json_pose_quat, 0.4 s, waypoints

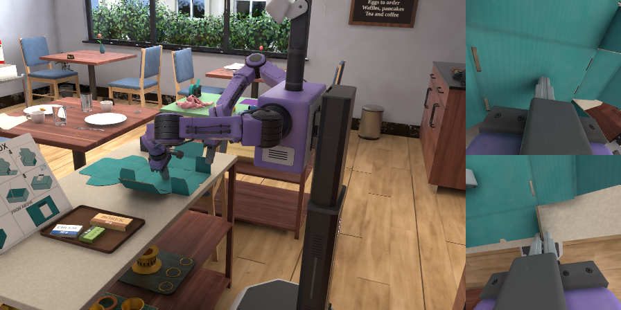R 409 -97 62, 18 1 -98, 5 -100 0, 7. L 544 42 16, 3 -41 -91, 4 -91 41, 0. Base. Camera -261 1392 722, 33 -87 -36, -93 -37 3
{"right": {"position": [0.409, -0.097, 0.062], "rotation": [0.002, -0.996, -0.024, -0.088], "gripper": 0.007}, "left": {"position": [0.544, 0.042, 0.016], "rotation": [0.212, 0.977, 0.023, 0.009], "gripper": 0.000}, "base": [0.000, 0.000, 0.000]}

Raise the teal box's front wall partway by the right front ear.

{"right": {"position": [0.410, -0.096, 0.062], "rotation": [0.003, -0.996, -0.024, -0.088], "gripper": 0.001}, "left": {"position": [0.544, 0.042, 0.009], "rotation": [0.210, 0.977, 0.023, 0.007]}}
